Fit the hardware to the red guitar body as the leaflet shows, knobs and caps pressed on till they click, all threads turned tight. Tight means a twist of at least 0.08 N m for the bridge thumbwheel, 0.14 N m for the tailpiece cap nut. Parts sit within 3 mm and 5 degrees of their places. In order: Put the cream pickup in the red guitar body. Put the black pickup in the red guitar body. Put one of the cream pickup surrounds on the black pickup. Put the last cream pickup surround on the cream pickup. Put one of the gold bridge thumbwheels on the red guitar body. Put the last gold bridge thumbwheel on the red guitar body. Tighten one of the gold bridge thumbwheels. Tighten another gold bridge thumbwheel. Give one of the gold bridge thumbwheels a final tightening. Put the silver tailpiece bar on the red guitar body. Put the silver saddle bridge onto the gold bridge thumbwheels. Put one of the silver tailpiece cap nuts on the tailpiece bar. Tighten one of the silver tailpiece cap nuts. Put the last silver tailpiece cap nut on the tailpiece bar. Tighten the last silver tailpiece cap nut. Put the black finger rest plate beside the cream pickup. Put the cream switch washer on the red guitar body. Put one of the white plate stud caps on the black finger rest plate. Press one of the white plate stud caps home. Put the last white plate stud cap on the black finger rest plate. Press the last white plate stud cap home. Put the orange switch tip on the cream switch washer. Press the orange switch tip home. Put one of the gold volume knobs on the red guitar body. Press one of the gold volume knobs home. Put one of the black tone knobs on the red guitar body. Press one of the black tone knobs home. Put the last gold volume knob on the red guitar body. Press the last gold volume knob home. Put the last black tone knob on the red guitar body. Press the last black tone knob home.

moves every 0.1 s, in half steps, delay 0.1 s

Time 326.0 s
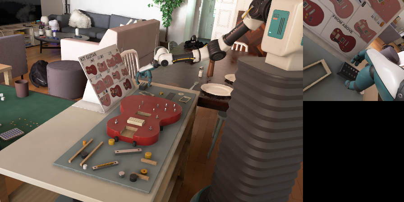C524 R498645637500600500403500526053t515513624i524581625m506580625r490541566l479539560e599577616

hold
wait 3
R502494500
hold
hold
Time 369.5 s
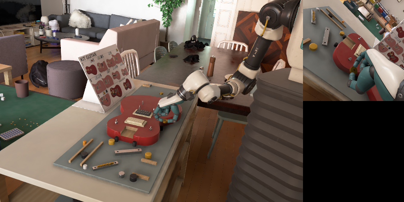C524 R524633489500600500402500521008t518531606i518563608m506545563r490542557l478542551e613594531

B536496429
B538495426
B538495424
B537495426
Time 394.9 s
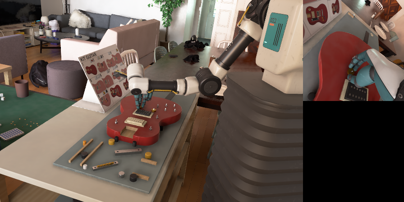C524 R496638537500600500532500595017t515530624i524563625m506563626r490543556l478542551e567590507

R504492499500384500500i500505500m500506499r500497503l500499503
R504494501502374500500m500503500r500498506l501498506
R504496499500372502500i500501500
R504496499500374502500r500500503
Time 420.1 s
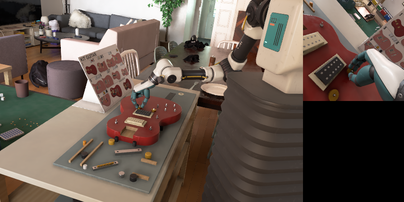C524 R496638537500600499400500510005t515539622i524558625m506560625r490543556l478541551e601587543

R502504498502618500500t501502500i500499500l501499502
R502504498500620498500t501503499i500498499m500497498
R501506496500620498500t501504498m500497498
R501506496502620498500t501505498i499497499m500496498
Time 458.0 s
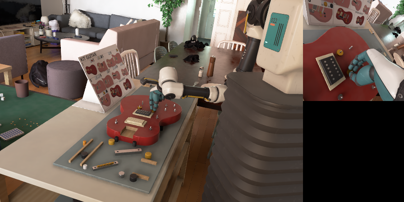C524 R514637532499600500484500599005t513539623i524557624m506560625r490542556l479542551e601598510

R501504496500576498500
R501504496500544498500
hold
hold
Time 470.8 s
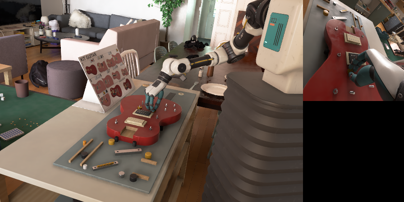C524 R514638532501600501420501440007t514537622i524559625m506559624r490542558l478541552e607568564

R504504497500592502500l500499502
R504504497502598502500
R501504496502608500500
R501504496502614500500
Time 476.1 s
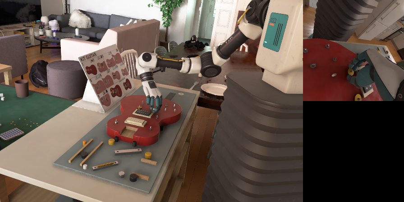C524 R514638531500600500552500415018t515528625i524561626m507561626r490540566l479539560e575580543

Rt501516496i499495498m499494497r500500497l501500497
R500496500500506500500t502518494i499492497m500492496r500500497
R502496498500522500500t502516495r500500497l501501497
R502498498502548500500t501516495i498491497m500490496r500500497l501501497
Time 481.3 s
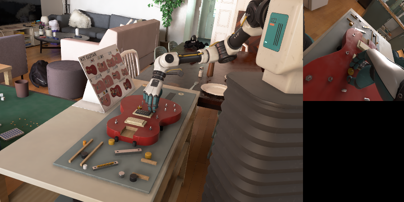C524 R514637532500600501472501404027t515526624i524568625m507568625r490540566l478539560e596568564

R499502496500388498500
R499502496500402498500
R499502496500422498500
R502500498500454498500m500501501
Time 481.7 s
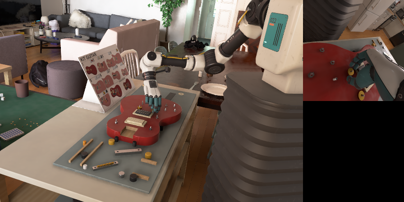C524 R513638532499600500539500408027t515526624i524568625m506567625r490540566l478539560e580578549

hold
R502498498502494498500
R502498498m500502501
hold
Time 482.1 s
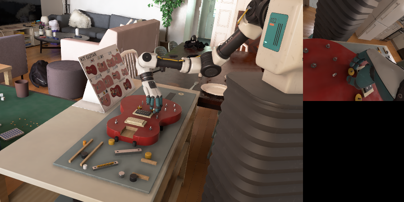C524 R514638532500600500552500415027t515526624i524568625m507567625r490540566l478539560e575580543

Rt500504500i500495500m500495500
hold
Rt500504500i500495500m500494500
Rt500504500i500495500m500495500
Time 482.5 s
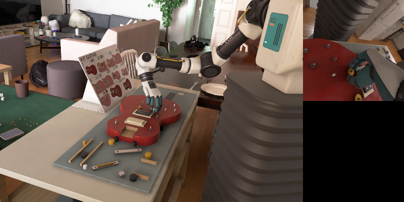C524 R514638532501600500552500415019t515529624i524564625m507563625r490540566l478539560e575580543

Ri500495500m500495500
Rt500501499i500498499m500498499
Rt501508497i499496498m499496497r500500498l500500498
Rt501514495i499493497m499494496r500500497l501500497
R500498500500506500500t501516495i499492497m499493496r500500497
R502498500500524500500m500493498r500500497l501501497
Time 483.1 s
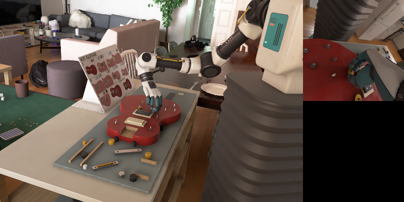C524 R514638532501600500552500415013t515532623i524561625m506559624r490540564l479539557e575580543

R502498500500548502500r500500497
R502498500502580502500t502508499i498494499m500496499r500500497l500500498
R502500500500602500500t501502500i499498500m500498499r500501497l500500498
R504502501500610500500
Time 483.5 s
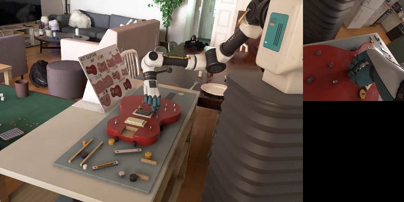C524 R513638532500600501516501401006t515538622i524560625m506558625r490540560l479540555e582577551

R504504501500608500500
R504502499500598500500i499497499r500501501l500500501
R504502499500590502500
R504502497500584502500
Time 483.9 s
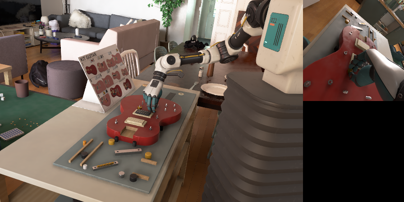C524 R514638532501600501449501414007t514538622i523560625m506559625r490541560l479540554e597568564

R504502497500582502500
R504502497498582500500
R504502497500582500500t502500500m500497499r500500501
R503502495500588500500
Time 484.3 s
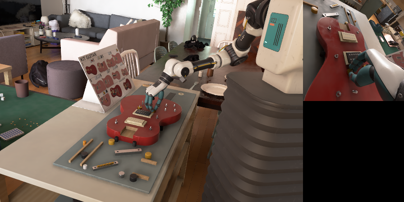C524 R514638532501600500411500454007t514538622i523560625m506559625r490542560l478540555e609569563

R503502495502596500500
R503502495502596500500i500497499
R503502495502590500500t502501500i500496499m500496499
R501502496500582500500
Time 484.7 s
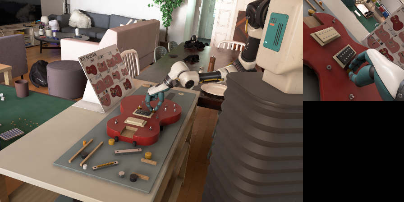C524 R514638532500600500401500514007t514538622i523560625m506559625r490542561l479540555e616584546

R501502496500578500500
R501504496502578500500
R501504496502580498500
R501504494500578498500t502503499m500495498r500500499
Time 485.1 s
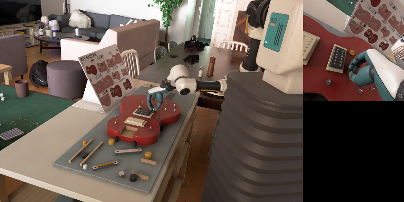C524 R514638532500600500422499562006t514537622i523558624m506559625r490542561l479540555e614594527

R501504494500578498500t502504499i499497499r500500498l500501499
R501504496500578498500t502502500i500499500m500495498
R501504496500578498500t502500500i500501500m499496498
R501504494500578498500t502502500m499495498r500500501l501500501
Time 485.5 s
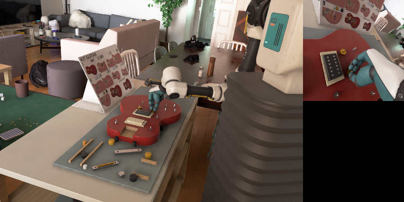C524 R514638532500600500463500593006t513537622i523556624m507560625r490542559l478541554e605598513

R501504494502578498500t502503500i499500500
R501504496502574498500t502503499i500499500m500494498r499500500l501500500
R501504496500566498500t503504499l500500499
R503504495500550498500t503505498i500498500m500493497r500500498
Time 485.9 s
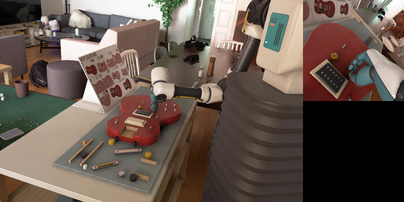C524 R513638532500600501513499599005t512538622i523556624m506560625r490542560l479541554e592598507

R503504495500526498500t504506498l500500499
Rt503500500i500501500m500495498
R501504494
R501504494498502500500t503502499r500500501l500500501
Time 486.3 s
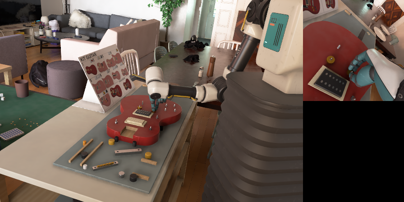C524 R514638532500600501529499596006t513537622i523556624m507560625r490542558l479541553e586597506

Rt503501500i500501501m499496499
hold
Rr500500501l501499501
R501504494498494498500t502498500i500503500m500499499r500500502l500500501
R501504494498486498500t501493502i500508501m500504500l501498503
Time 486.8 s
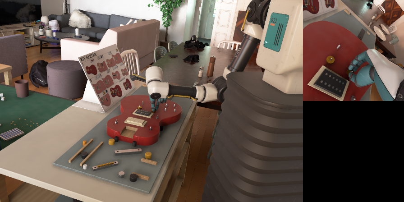C524 R514638532500600501529499596006t514537622i523556624m506560625r490542560l478540554e586597506

R501500496498462500500t501489502i501511501m500507500r500500502l501498503
R501496496500434500500t500488502i500510501m500508500r500500502l501499503
R502492498500408500500t500491501m500506500r500500502l500500502
R502492498500392500500t500496500i500501500m500502500r500500502
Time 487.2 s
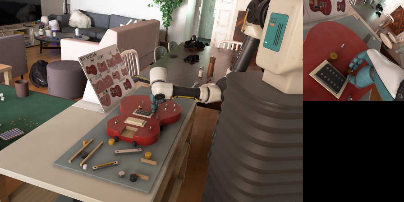C524 R514638531500600500506500600023t515528624i524566625m506566625r490541562l479538558e592598507

R502494500500386500500r500500502l500500501
R502494500500386502500
R502496498500386502500t500501500r500499501
R502496498498384500500
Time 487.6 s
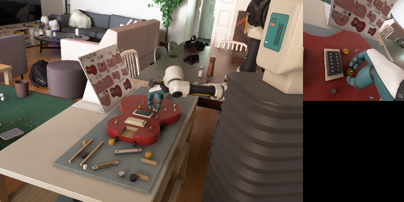C524 R514637532501600500437500578028t515525624i524568625m506568625r490541565l479539559e609597518

R500496498498384500500r500499501
R500496498498386500500
R500496498498394500500
R498496498498400500500
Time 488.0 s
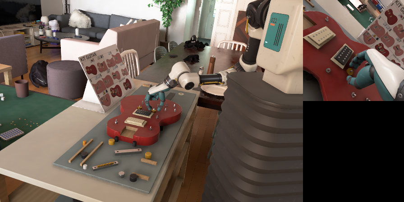C524 R514637532501600501401501511027t515526624i524568625m506568625r490540566l479539559e617585545

R498496498498408500500
R498496498498414500500
R498496498498420498500
R496498501498420498500
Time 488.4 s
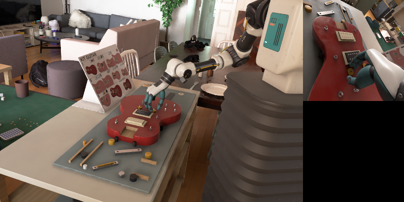C524 R514637532500600501414501449027t515526624i524568625m506568625r490540566l479539559e609569563

R498500498498420498500
R498502498498420500500
R497500496498426500500
R499500496498436498500
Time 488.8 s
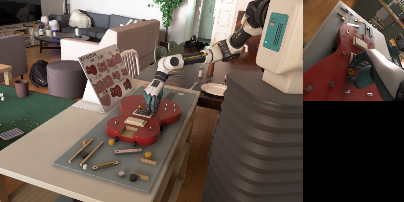C524 R514638532500600501453501412027t515526624i524568625m506568625r490540566l479539559e599567565

R501500496500458498500m500501501
R501500496
hold
R502500498500500498500m501504502
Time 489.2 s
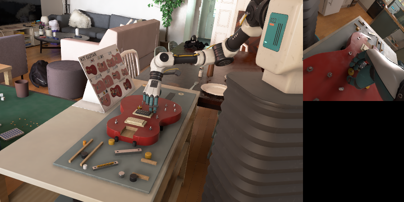C524 R514638532500600500482500402026t515526624i524568625m506565624r490540566l479539559e592571561

Rm501505502
hold
Rt500504500i500496500m500497501
hold
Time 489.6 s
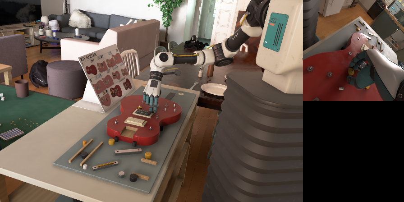C524 R514638532500600500482500402026t515526624i524568625m506565625r490540566l479539559e592571561

Rt500504500i500496500m500495500
Rt500504500i500496500m500495500
Ri500496500m500499500
Rt500499500i500495500
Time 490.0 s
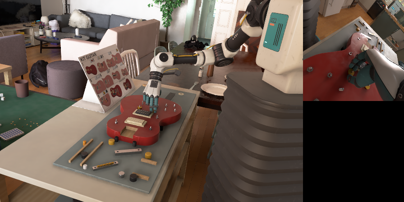C524 R514638532500600500482500402017t515530624i524562625m506561626r490540566l479539559e592571560

Ri500495500
Rt500503499i500499500m500497499
Rt500510498i499497498m500494498r500500498l500501499
Rt501516496i498494497m500492497r500500497l500500497
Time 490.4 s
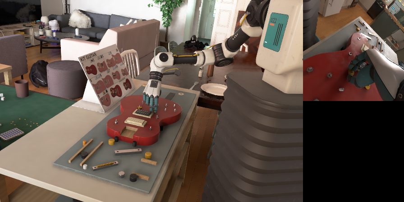C524 R514638532501600500482500402016t515530624i524560626m506561626r490540566l479539559e592571560

R500498500500506500500t501512497l501500497
R500500500502524500500t500505498i499497499m499496498r500500497l501500497
R500500500502544500500m499495498l500501498
R500500500502566502500t500505499i500498500r499501498
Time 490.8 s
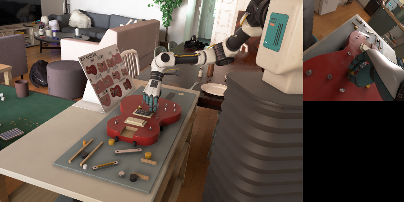C524 R514638532501600500472500404013t515532624i523559625m506561625r491540562l479539555e593570561

R500500500502578502500
R502500500500584502500
R502502498500584500500
R500502498500584500500t502505499l500500501
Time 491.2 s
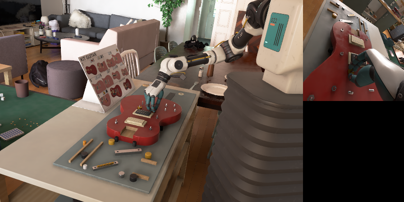C524 R514638532500600500429501430010t514534623i524558625m506561625r490541561l479540555e603566566

R500502500500586500500
R502504500502588502500
R502504498502588500500
R502504498502584500500t502503499i500499499m500494498l501500499
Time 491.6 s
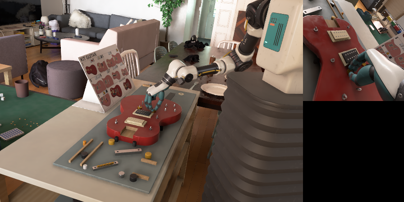C524 R514638532500600500402500480005t514538623i523557625m506560625r490541561l478540555e613575557

R502504498502582500500
R502504498502582500500t502505499i499498500r500501498
R502504498502584500500t503506498i499498500m500493497l500501499
R502504498500582498500t503504499i500499500m500494498
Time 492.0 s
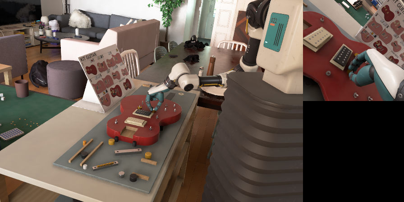C524 R514637532500600500406500534005t513538623i523556624m507560625r490541560l479540554e617588538

R504506497500580498500t503503499
R504506497502582498500t503504499
R504504497502576498500t502505498i499499499m499493497
R501504496500564498500t503506498i499498499m499493497l501500499
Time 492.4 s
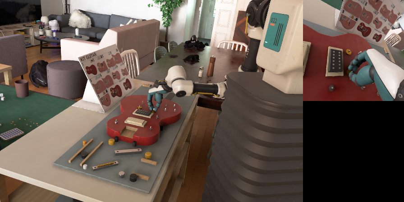C524 R514638532499600500437500578005t513538623i524555624m507560626r490542559l478541554e611596520

R504504497500542498500t503508498m499492497r500500499
R504504497500520498500t504509497i499497499r500501498
Rt503503499i499500500m499494498r500501499
Rt503501500i500501501m499495499r500500501l500500501
